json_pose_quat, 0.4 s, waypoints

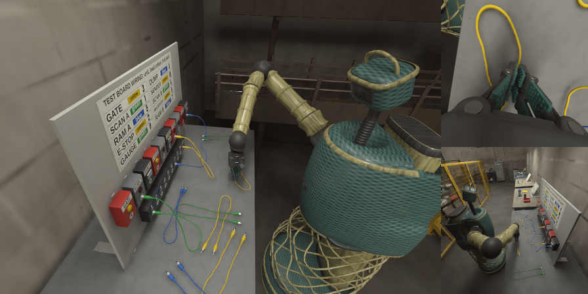R 524 -125 21, 0 -1 -100, 99 13 -1, 4. Base. Camera 539 746 831, 6 -81 -58, -100 -10 2
{"arm": {"position": [0.524, -0.125, 0.021], "rotation": [0.000, 0.658, 0.753, -0.004], "gripper": 0.004}, "base": [0.000, 0.000, 0.000]}

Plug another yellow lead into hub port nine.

{"arm": {"position": [0.548, -0.081, 0.017], "rotation": [0.000, 0.683, 0.731, 0.000], "gripper": 0.026}}
